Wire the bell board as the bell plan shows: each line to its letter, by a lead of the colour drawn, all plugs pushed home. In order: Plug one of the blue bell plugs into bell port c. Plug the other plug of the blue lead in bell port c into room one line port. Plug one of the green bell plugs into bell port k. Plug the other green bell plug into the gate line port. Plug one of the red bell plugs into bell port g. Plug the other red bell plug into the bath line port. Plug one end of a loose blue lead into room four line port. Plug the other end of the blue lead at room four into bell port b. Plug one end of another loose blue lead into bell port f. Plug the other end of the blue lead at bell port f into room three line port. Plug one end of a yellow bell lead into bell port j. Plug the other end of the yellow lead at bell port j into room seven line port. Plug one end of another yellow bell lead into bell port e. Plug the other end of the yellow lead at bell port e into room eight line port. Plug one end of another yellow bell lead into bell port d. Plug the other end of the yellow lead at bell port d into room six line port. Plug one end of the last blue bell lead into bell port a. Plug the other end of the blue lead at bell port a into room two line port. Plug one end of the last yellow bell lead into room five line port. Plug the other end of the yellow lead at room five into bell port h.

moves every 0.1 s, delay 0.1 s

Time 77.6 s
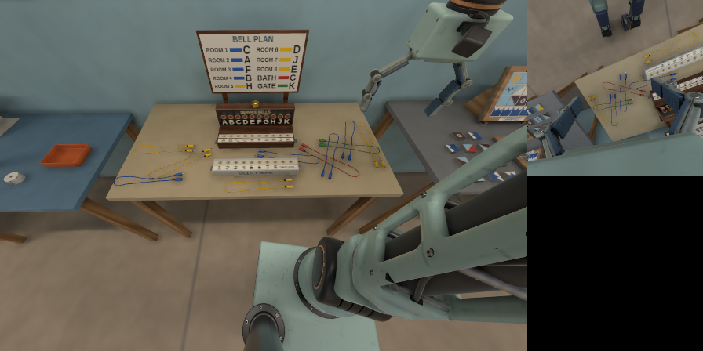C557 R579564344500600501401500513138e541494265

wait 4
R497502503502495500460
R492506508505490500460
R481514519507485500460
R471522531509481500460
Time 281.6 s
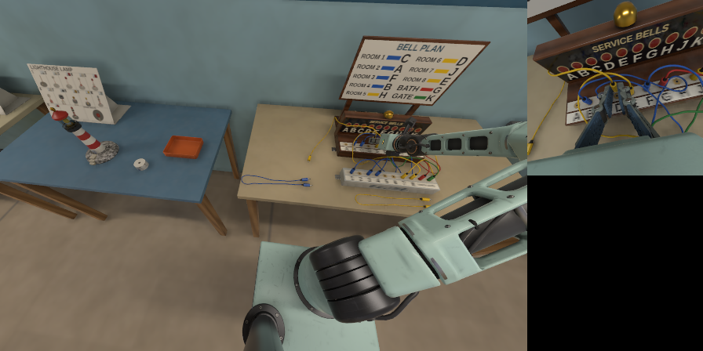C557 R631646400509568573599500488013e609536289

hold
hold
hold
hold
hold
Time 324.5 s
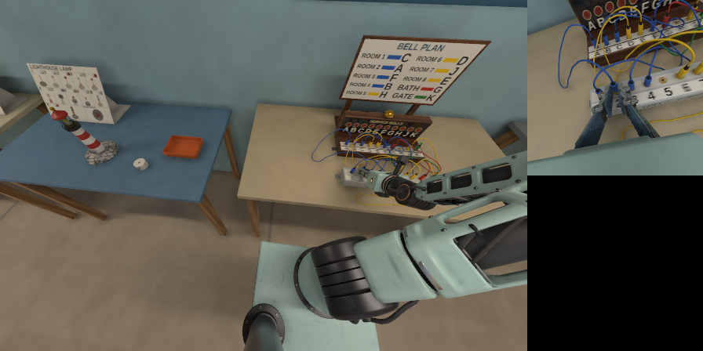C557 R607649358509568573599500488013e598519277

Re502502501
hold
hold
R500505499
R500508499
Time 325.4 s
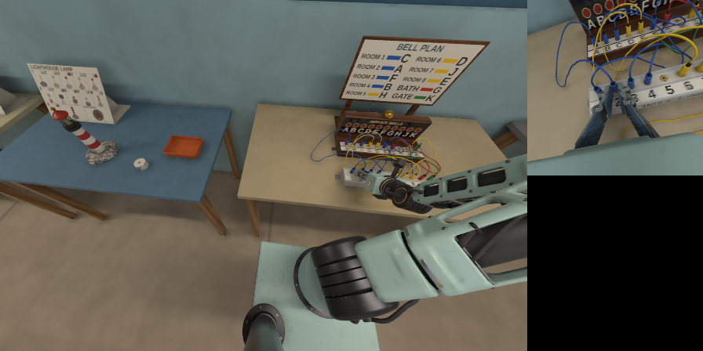C556 R608652359509567574599500488013e601522279

R500504499
R500502499
hold
hold
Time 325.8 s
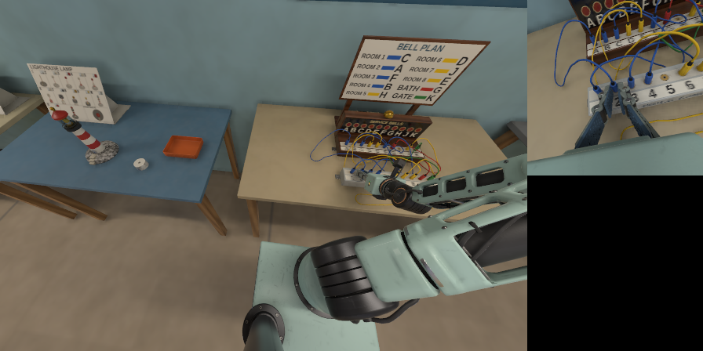C557 R607652358509567574599500488013e601522279

R501502499499500500510
R501502499499500500509
hold
R500501500
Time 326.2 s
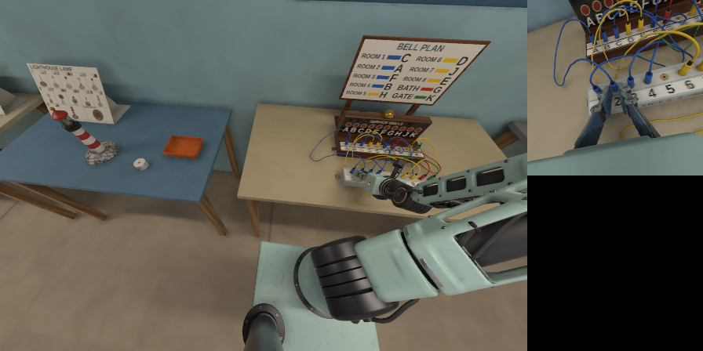C557 R608652358509567573599500488020e601522279

R499497496498500500500
R498489490495500501500
R497478484492500501500
R497470480490498501500e470470465
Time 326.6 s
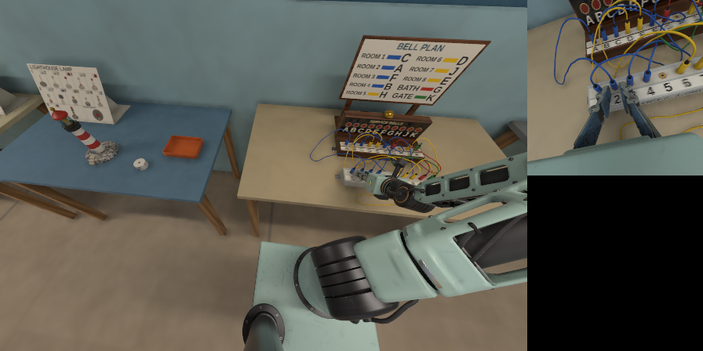C557 R607650356509570571599500488022e598518277

R496473480491496502500e480480455
R498483486493496502500e496495457
R504488494496496500500e508506463
R510488500499497498500e501501481
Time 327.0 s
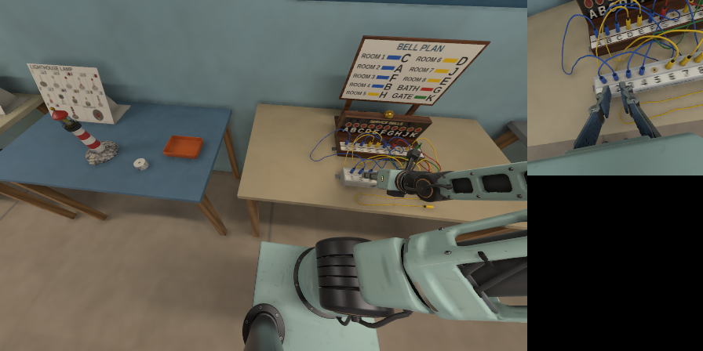C556 R605639348504579561600501492022e589510262

R508489499500496499500e488492502
R501492496498495501500e480487515
R500492494496495501500e477486517
R501491494497496500500e478488516
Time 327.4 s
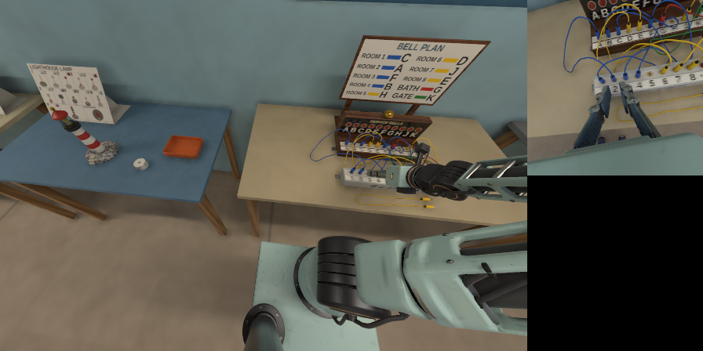C557 R608635347502580560600499498022e585507259

R502491496497496500500e482491513
R502491496497495500500e485493510
R512491496497490500497
R532490494495480499500
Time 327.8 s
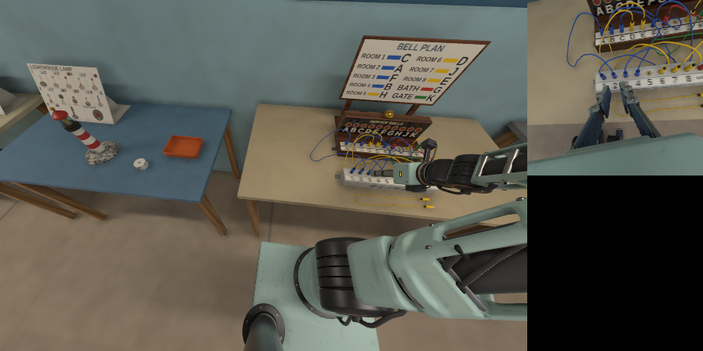C557 R609630345498583556600500505022e576503265

R549492492493471499500
R555496491492468498500
R555498491491468496500
R552498492490469493500
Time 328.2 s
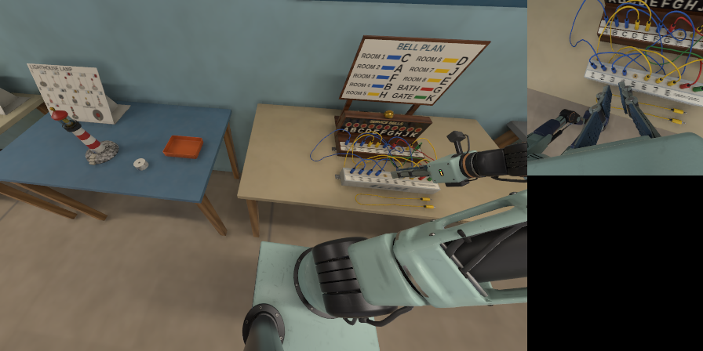C557 R627627342480588544591500542019e587509271

R548498494490471490500
R545498496490472488500e519523521
R541499497489473484500e510516521
R535499498488476481500e498505521
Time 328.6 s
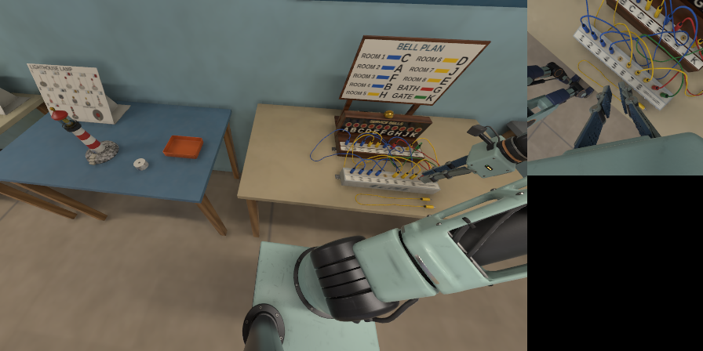C557 R649625338477596518563500578019e600521280

R529499499489479477500
R523500500489482474500
R517501500490484472500
R514502500492485470500
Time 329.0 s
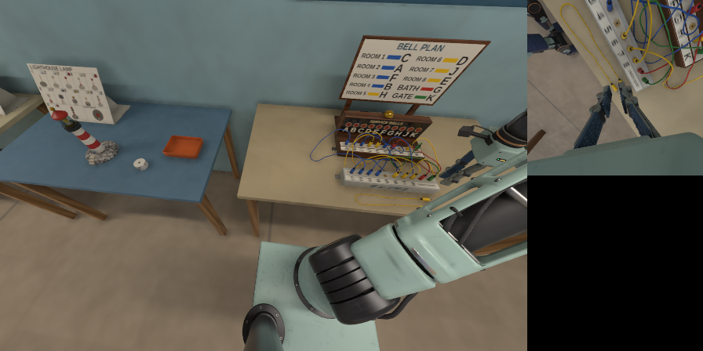C557 R662625337507600497535500594019e595520289

R512507499494486470500
R509516500495487472500
R505525501497489476500e471503537
R501533502499491483500
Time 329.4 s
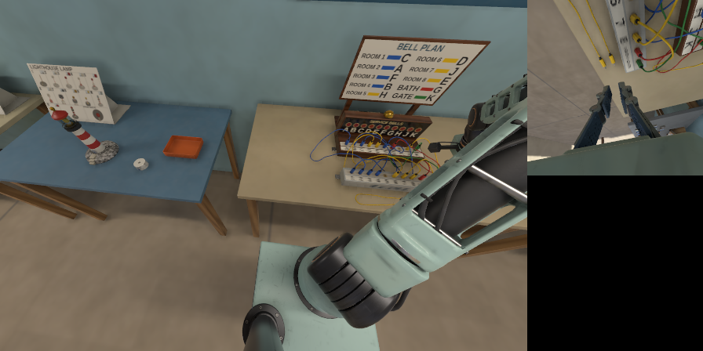C556 R669628336549587492516500599019e581514298

R498538500499494488500
R497535500500496492500
R495529501500497495500e474530547
R495517499
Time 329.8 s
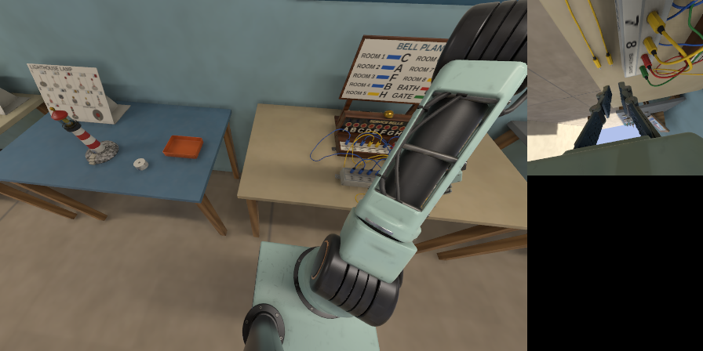C557 R670642337567575496506500600019e570523320

hold
R499502499
R499501500500500500500
hold
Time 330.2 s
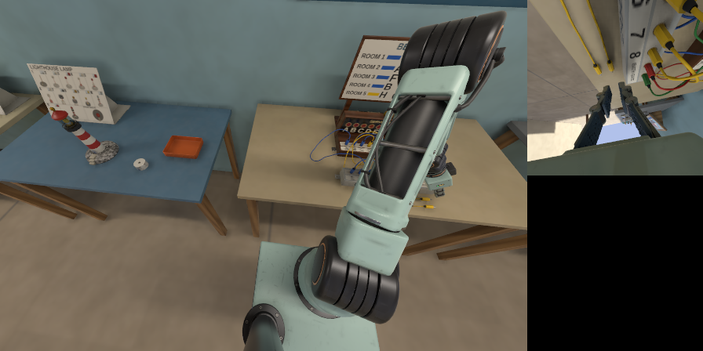C557 R669647337568573497505500600019e567528326

hold
hold
hold
hold
R502500499503502499500
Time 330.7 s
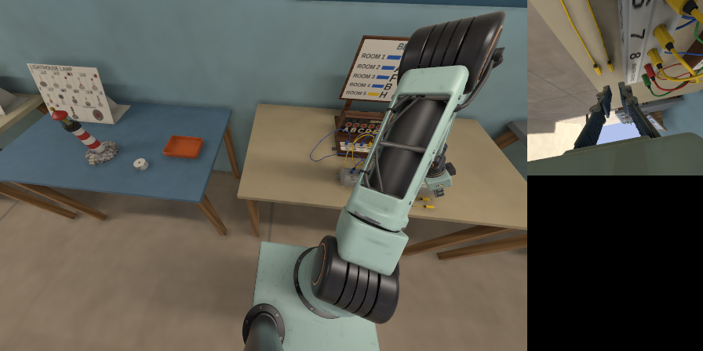C557 R669647336568573497505500600019e567528326

R504502498506503499500
R503510495507502500500
R502511498508500499500e541489465
R501511503506499499500e536495470
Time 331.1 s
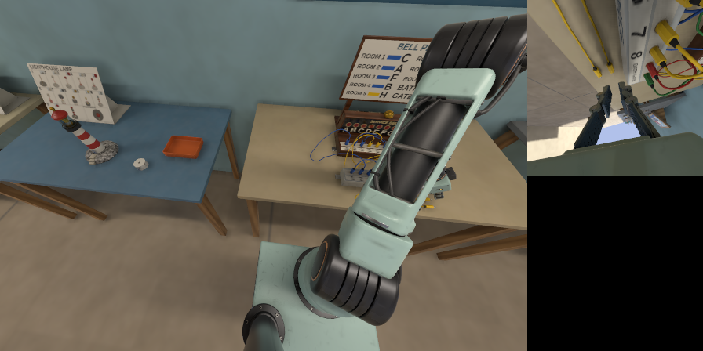C557 R670650335569573500508492599019e572527322

R501513503e526503483
R499520502e523510492
R500522500e523513494
R500519500501500500500e519512495
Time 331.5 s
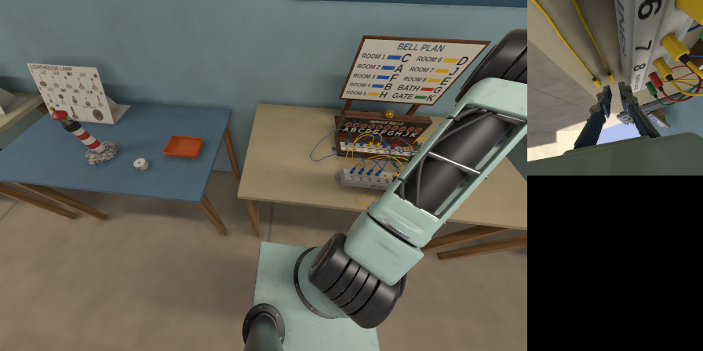C557 R670657336569572504507488599019e585528314

R500514500e514510496
R500508500e508505497
Re503501498
hold
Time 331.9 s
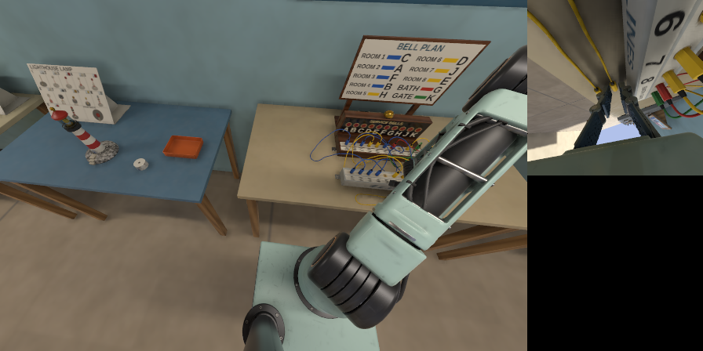C557 R671662336569572504507487599019e591532312

hold
R500500500500500500481
hold
hold
hold
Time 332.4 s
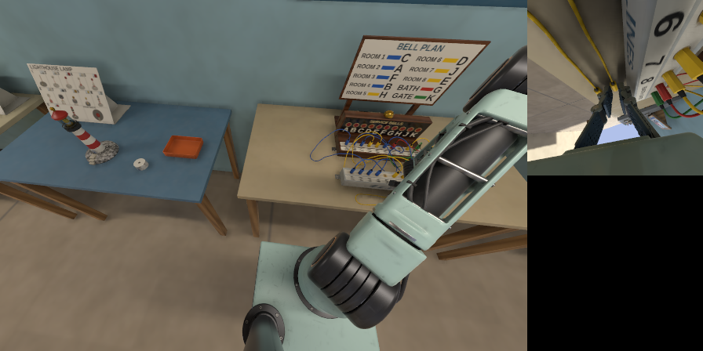C557 R671662336569572504507487599014e591532312

hold
hold
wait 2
R500489500e498492493
R500476500e496482484
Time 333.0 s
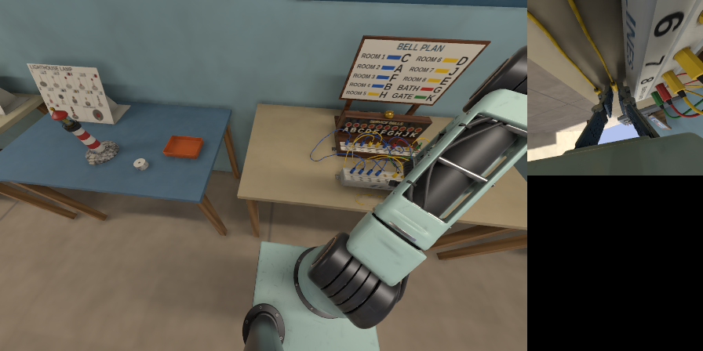C557 R671662336569572504507487599013e591532312

R499462500500501501500e491473477
R499454501500502503500e483469477
R497454503500503506500e482470476
R495458506501505508500e491476470
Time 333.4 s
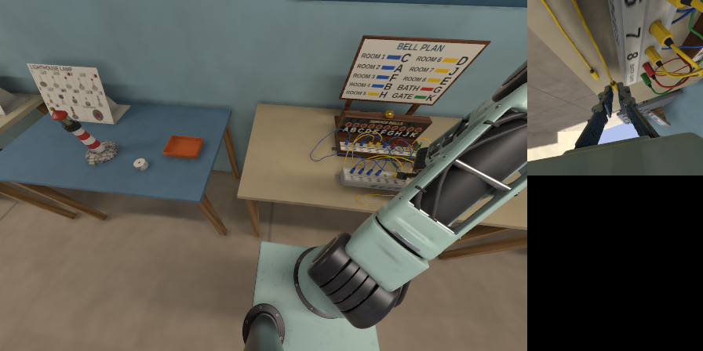C557 R670647336568573503509487599013e587521304

R494460507501506510500e501482464
R493466509500509515500e513493465
R491471512499511520500e520504475
R488480516500513524500e525514487
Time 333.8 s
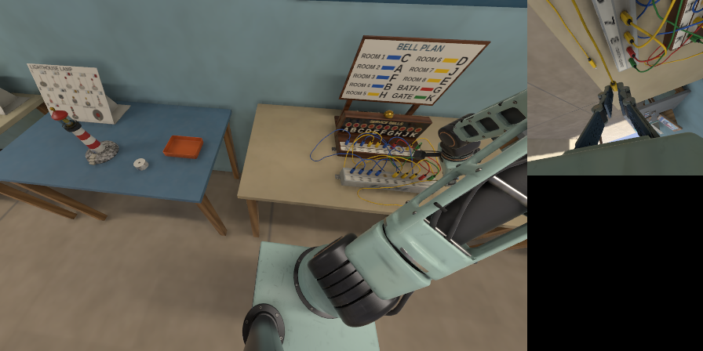C556 R668629339556583498520489597013e587514290

R486490518502516527500e532525499
R486497519505518529500
R485501518510518528500
R485502517514519526500
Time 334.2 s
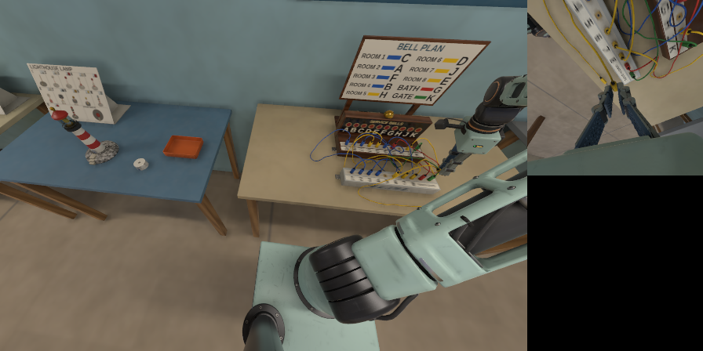C557 R662623346519598492545498590013e599522287

R485502515516520523500
R484503514518520521500
R482502512519521520500
R482501510520522518500e512505459
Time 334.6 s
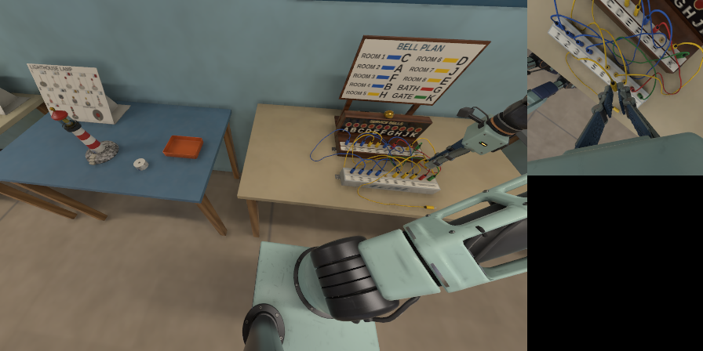C557 R655624353485598515569499573013e608530281

R481502508521524516500
R479502503521525513500
R476501498519527509500
R476503491516529506500
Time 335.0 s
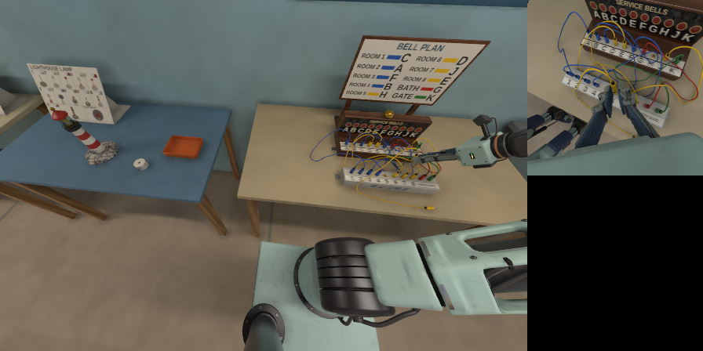C557 R646625357476583550589499545013e610530262

R475506484512531504500
R479515481508528502500
R485530485505522501500
R492538495504514501500
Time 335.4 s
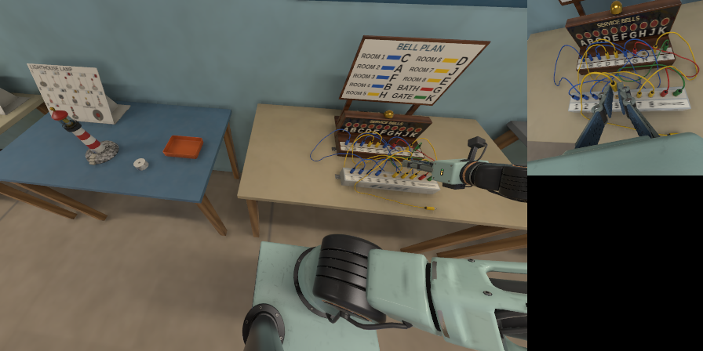C556 R637628351499570571600499502013e603525242

R498533506502507501500
R501525513500503500500
R501517517
R502510514
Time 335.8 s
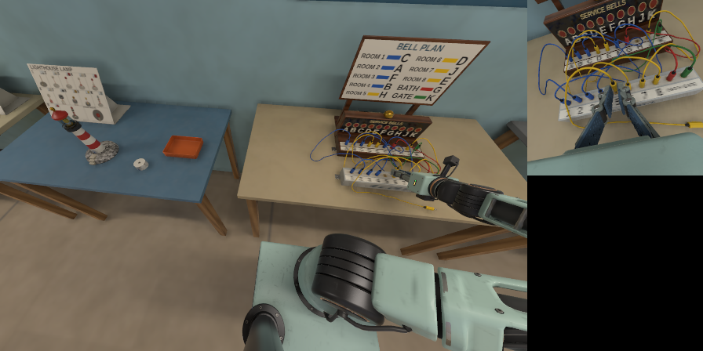C557 R635642352509568573599500488013e612538237

R501504507
hold
hold
hold
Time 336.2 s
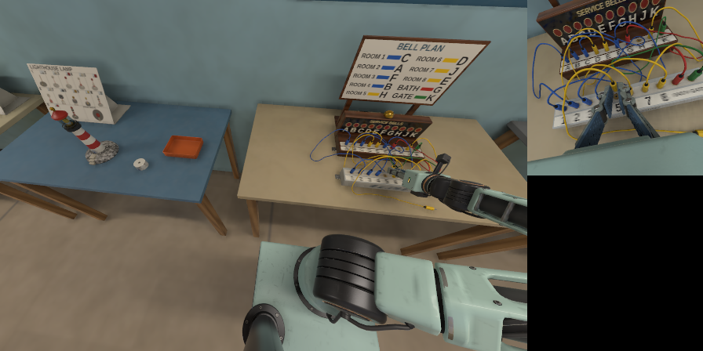C557 R635645356509568573599500488013e614540241

hold
hold
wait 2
R497503495501500500500
R495506491502500500500
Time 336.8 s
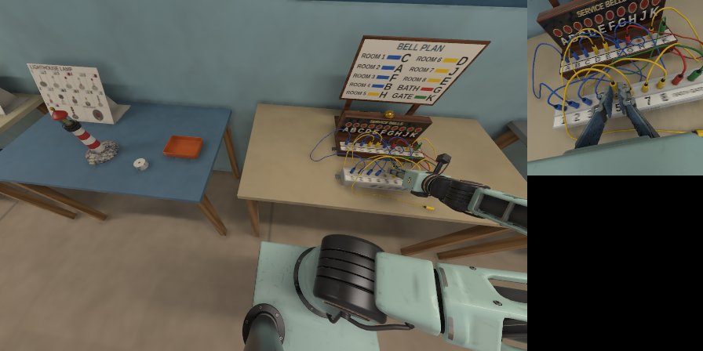C557 R635645356509568573599500488013e614540241

R497505493502500500500
R498504498
R499504501
R500504501
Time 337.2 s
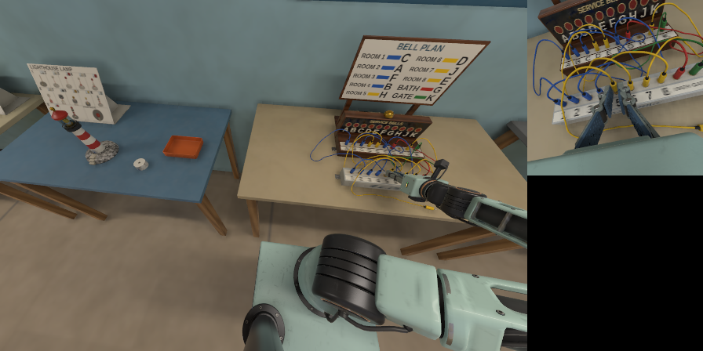C557 R634647354509566574599500488013e615544236

R500504501
R500504501
R500504501
R500504500
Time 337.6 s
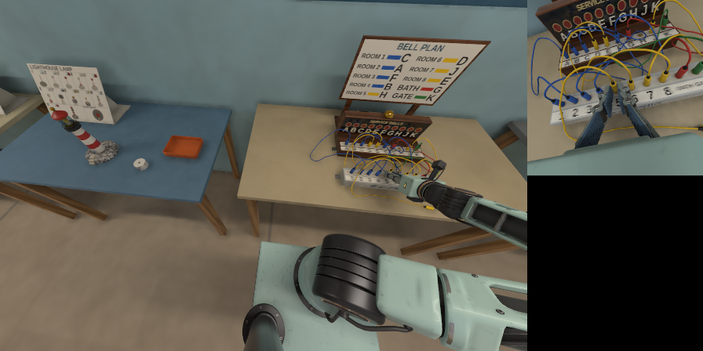C557 R634649354509567574599500488013e616546236

R500503499
hold
hold
R500505499
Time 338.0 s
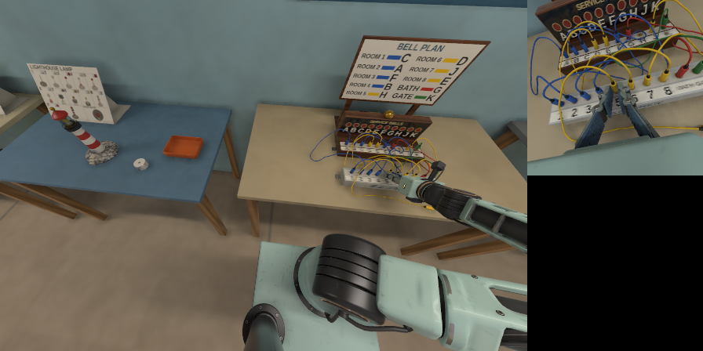C557 R634649354509566574599500488013e616547236

R500508499
R500511499
R500511499
R500511499
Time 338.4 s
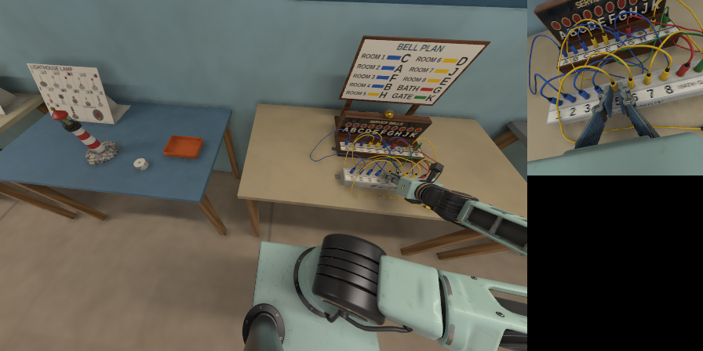C556 R634651354509565575599500488013e618549235

R500508499
R500504499
R500502499
hold
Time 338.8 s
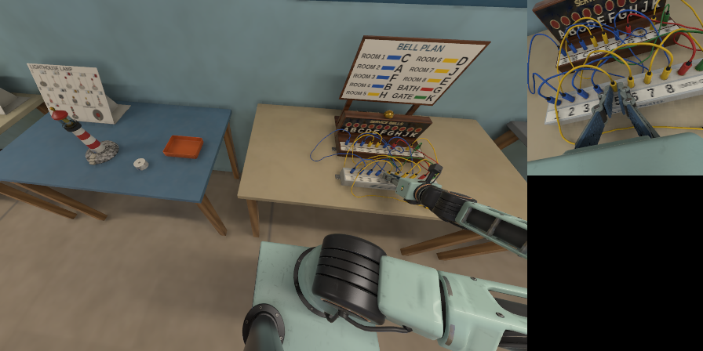C557 R634652354509566575599500488013e618551235

hold
R500502499499500500510
R500502499499500500509
R500501499
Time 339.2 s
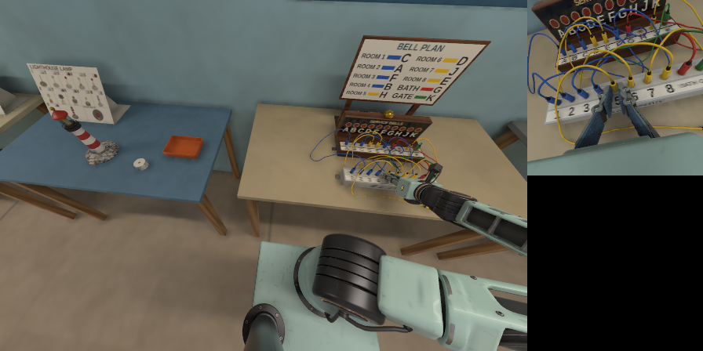C557 R634652354509566574599500488016e618550235

hold
R499496496
R498489488
R498480479
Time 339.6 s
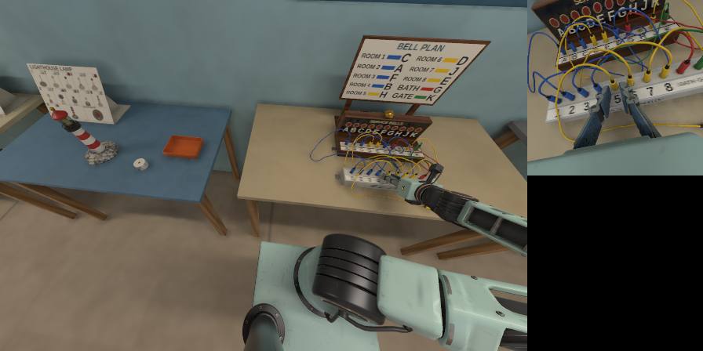C557 R633651352509567574599500488022e617549235

R497471473499499500500
R499463470495495501500
R503458468489490501500e455434516
R510462464484486500500e456441529
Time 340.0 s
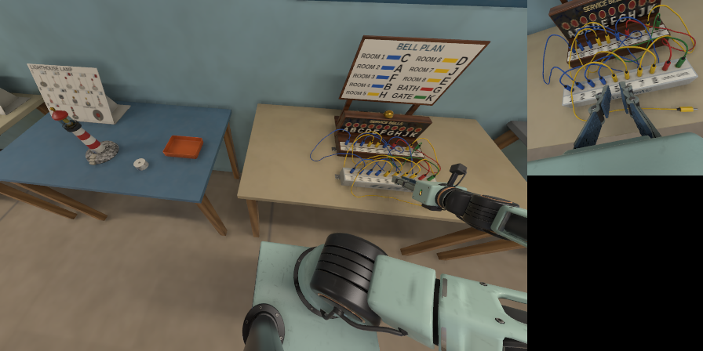C556 R633637341506570571600500493022e606533230

R519476453478481500500e469458536
R527486446475478498500e485476536
R531492446474477496500e496489532
R530495452474477493500e503496529
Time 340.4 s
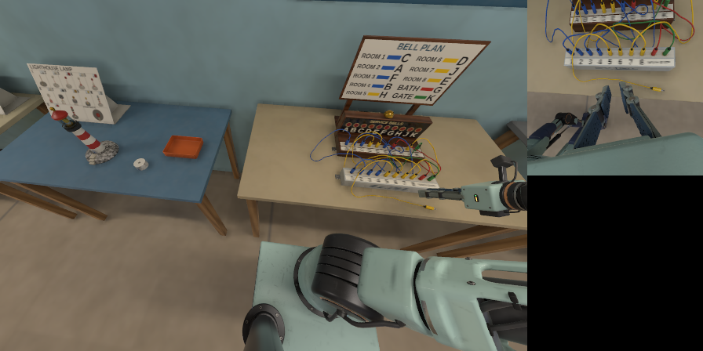C557 R642627320491589545598499521022e592514243

R529496461474477490500e504498528
R527497473475478488500e503499530
R526498484476478486500e502499533
R524499496477477484500e500498535
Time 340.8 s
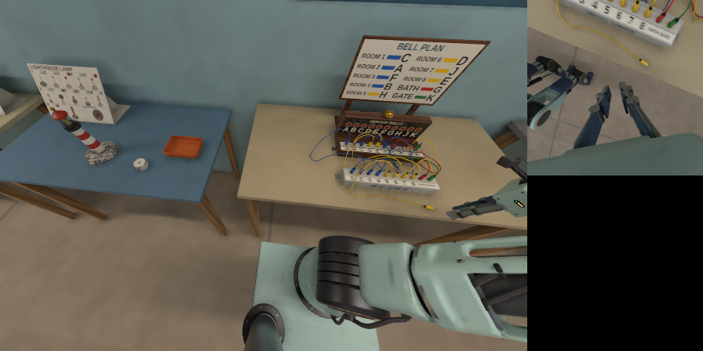C557 R653625305496600507585499552022e593513254

R523500510478477482500e499499538
R521501524480477481500
R519502536482477479500
R518507541485477478500
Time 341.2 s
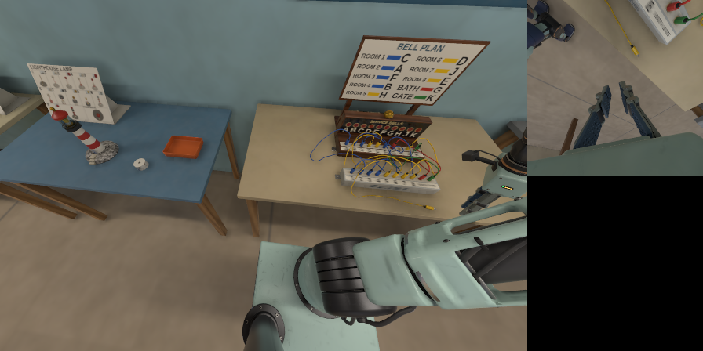C557 R663625310524595480563500578022e593513269

R515516540487478478500e498510543
R511528532490481480500e503515539
R506538521494486485500e507519534
R502540511497490490500e509520527
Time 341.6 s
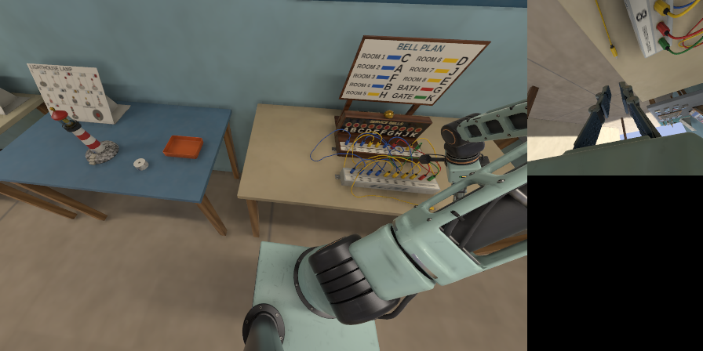C557 R669634325557579476538501593022e593517288

R500535506499493494500
R499525503500496497500
R499512501
hold
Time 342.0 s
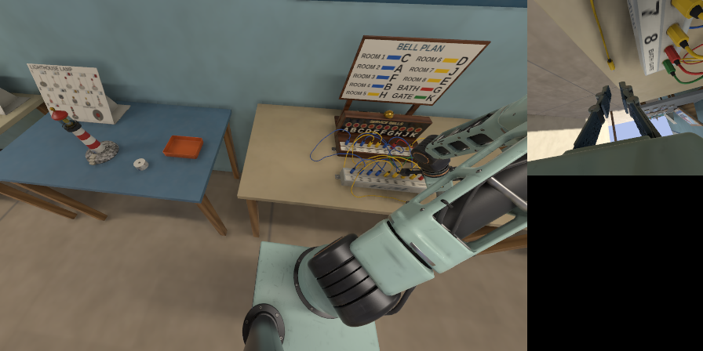C557 R669647327565574479530500595022e596525297

hold
hold
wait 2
R501507500500500499500
R502515500500499499500
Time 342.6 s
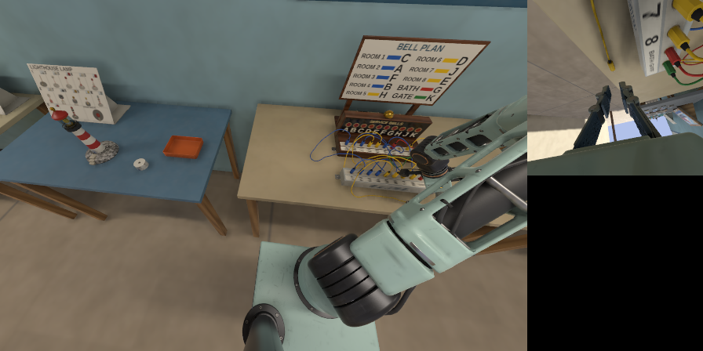C557 R669647327565574480530500595022e596525297

R502521501
R502523501500499499500
R501521501
R501517500
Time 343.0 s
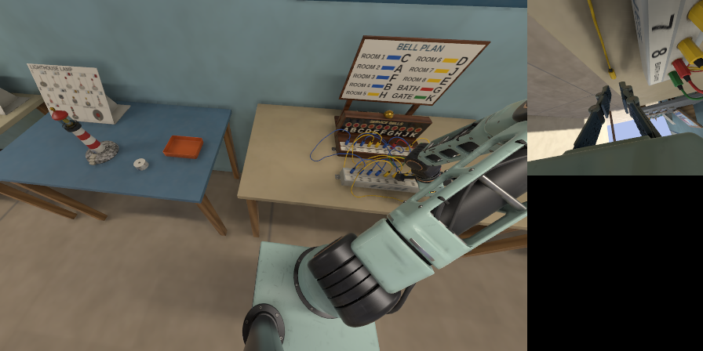C557 R670655327566573480529500596022e599531301

R500513500500499500500
R500511500
R500507500
hold
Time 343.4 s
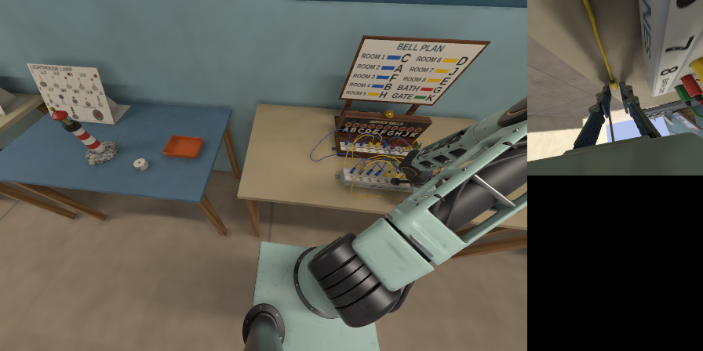C557 R670662327566572480528500596022e601535303

hold
R500500500500500500478
hold
hold
